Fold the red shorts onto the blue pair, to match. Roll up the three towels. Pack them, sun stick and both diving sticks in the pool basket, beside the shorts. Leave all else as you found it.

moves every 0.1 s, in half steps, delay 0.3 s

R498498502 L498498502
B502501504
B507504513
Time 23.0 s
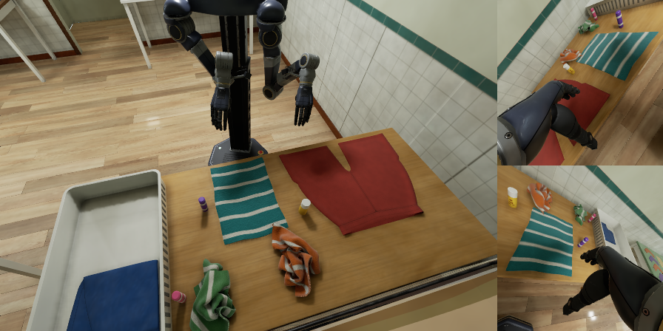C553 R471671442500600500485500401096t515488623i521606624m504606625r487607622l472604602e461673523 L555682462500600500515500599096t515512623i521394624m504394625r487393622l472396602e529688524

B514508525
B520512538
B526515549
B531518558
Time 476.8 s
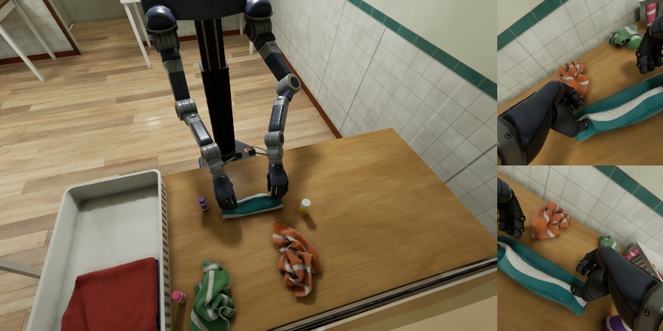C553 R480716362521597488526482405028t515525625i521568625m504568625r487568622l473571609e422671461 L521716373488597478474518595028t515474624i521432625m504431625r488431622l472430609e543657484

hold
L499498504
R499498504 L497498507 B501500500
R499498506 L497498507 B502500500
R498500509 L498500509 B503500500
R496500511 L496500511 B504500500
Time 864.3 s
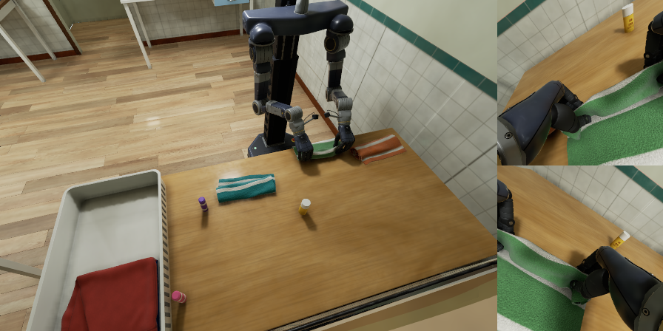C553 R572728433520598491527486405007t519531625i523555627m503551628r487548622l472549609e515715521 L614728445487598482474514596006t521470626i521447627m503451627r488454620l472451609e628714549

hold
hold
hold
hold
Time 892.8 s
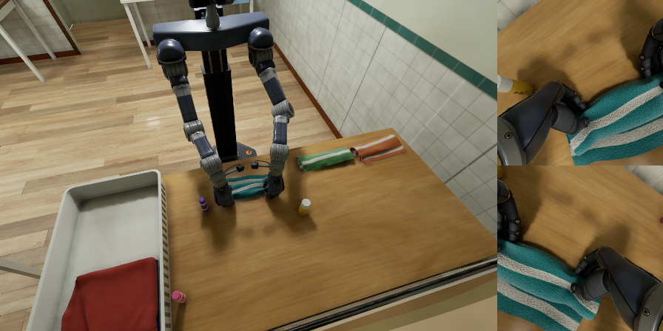C553 R475729375508590542519540410015t516528625i521560626m504556626r487557622l472561610e430690445 L516730384473590533478460589014t515471625i521444626m504439626r487442622l472442609e537681468

Ri500494500r500495500l500494499 Lt499498499m500507499r501506500l501505500
Rm500495499r500495500l501495500 Lm500507499
Ri500493499 Lm500508499
Rt500511498i499495498 Lt499494499i500502500m500505499r500502499
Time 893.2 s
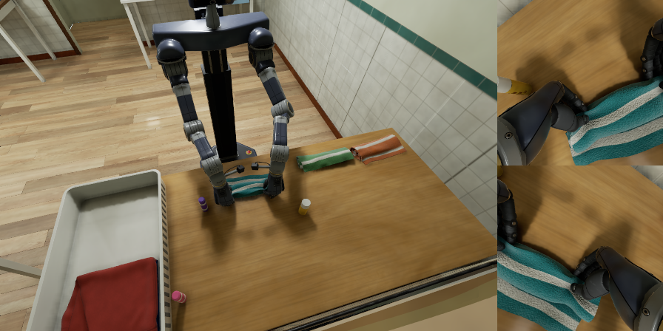C553 R475729375508590543519541411011t515527625i521555626m504551626r487551622l472553609e430690444 L516729384473590534477459589006t516467626i521448626m504444626r487449622l472449609e537680468

Rt501524494i499490496m501494497 Lt500482495i499507497m501505497
Rt503535487i498485493m502491495 Lt502470489i498514494m501507495
Rt504537485i498483492m502490495 Lt503463484i498518492m501510494
Rm501489494 Li498517492
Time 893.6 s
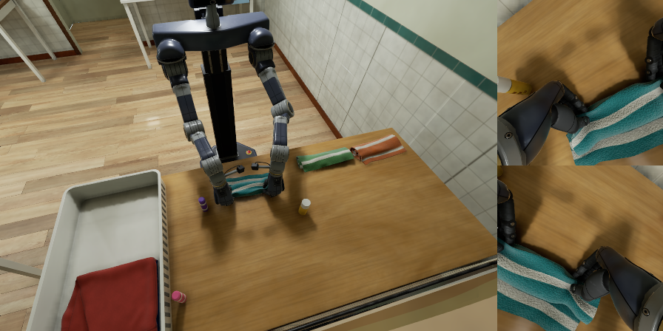C553 R475729375508590543519541411008t515527625i521551626m503549626r487548622l473549610e430690444 L516730384473590534477459588005t516469626i522450626m503448627r488453622l473451609e537681468

hold
Ri497482492
Rt503535485 Lt503465484m502510495
hold
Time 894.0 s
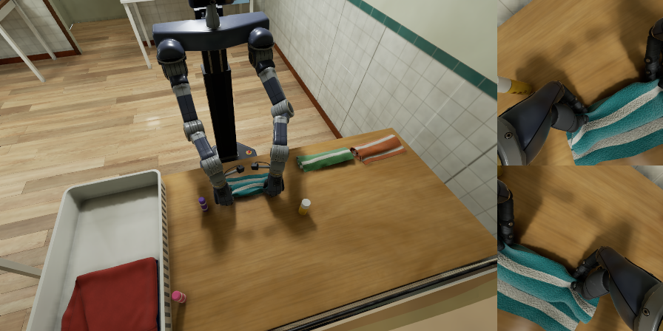C553 R475729375508590543519541411004t516531625i522550625m505549626r487548622l473549609e430690444 L516730384473590534477459588002t516466625i521451625m503449626r488453622l473451609e537681468

Rt503536485i497482492
hold
hold
Rt504537484i498482491
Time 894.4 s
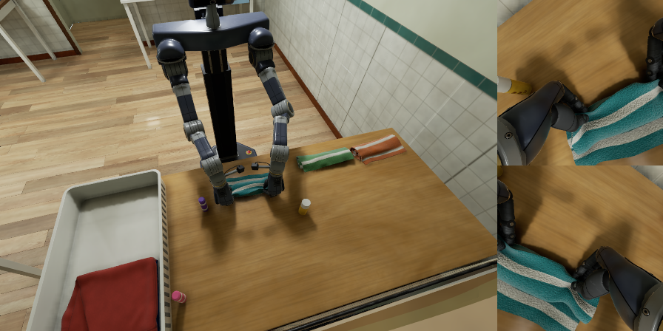C553 R475729375508590543519541411004t516530625i522549625m504549626r487548622l473549609e430690444 L516730384473590534477459588002t516466625i521450625m505448626r487453622l473451609e537681468

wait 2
R498490502485498497500 L501488504487500497500
R499478504474498493500i498481491 L501476506476498493500
R499472506470498492500 L499472506472498492500m500511494
R499472504470498492500 L499472504470498492500
